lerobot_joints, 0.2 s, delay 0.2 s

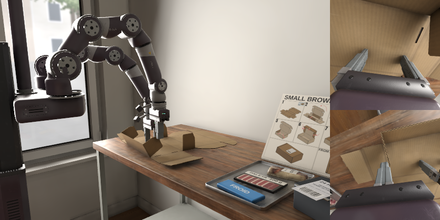R joints -3 37 35 88 0 20 3, 444 -172 96, 1 0 -100, 1 100 0, 0. L joints -20 68 16 66 0 30 20, 503 24 15, 0 0 -100, 1 100 0, 93. Torso joints 852. Base. Camera -128 -1233 411, 49 86 -16, 87 -50 -3
{"right_j1.pos": -2.6, "right_j2.pos": 36.7, "right_j3.pos": 34.8, "right_j4.pos": 87.8, "right_j5.pos": 0.1, "right_j6.pos": 20.3, "right_j7.pos": 2.8, "right_grip.pos": 0, "left_j1.pos": -20.4, "left_j2.pos": 68.0, "left_j3.pos": 16.5, "left_j4.pos": 65.8, "left_j5.pos": -0.3, "left_j6.pos": 29.6, "left_j7.pos": 20.3, "left_grip.pos": 99, "t1.pos": 851.8, "forward.pos": 0.0, "left.pos": 0.0, "turn_left.pos": 0.0}

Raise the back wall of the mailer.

{"right_j1.pos": -2.4, "right_j2.pos": 40.0, "right_j3.pos": 30.5, "right_j4.pos": 79.4, "right_j5.pos": -1.9, "right_j6.pos": 19.6, "right_j7.pos": 4.4, "right_grip.pos": 0, "left_j1.pos": -20.8, "left_j2.pos": 70.0, "left_j3.pos": 16.3, "left_j4.pos": 64.4, "left_j5.pos": -2.1, "left_j6.pos": 29.7, "left_j7.pos": 23.2, "left_grip.pos": 100, "t1.pos": 850.7, "forward.pos": 0.0, "left.pos": 0.0, "turn_left.pos": 0.0}
